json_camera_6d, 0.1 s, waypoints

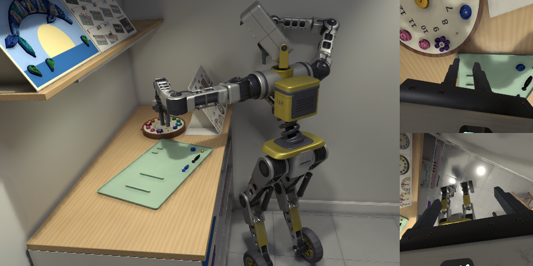R 407 -405 1953, 7 90 44, 90 -25 36, 110. L -175 -48 1780, 6 90 44, 78 23 -59, 29. Base. Camera 823, -7 -90 -44
{"right": {"position": [0.407, -0.405, 1.953], "rotation": [-0.428, -0.368, 0.825, 0.901, -0.245, 0.358], "gripper": 0.110}, "left": {"position": [-0.175, -0.048, 1.780], "rotation": [0.628, -0.377, 0.681, 0.776, 0.234, -0.586], "gripper": 0.029}, "base": [0.000, 0.000, 0.000]}

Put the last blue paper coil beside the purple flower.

{"right": {"position": [0.407, -0.405, 1.953], "rotation": [-0.428, -0.369, 0.825, 0.901, -0.245, 0.358], "gripper": 0.110}, "left": {"position": [-0.112, -0.025, 1.725], "rotation": [0.627, -0.381, 0.679, 0.776, 0.224, -0.590], "gripper": 0.029}, "base": [0.000, 0.000, 0.000]}
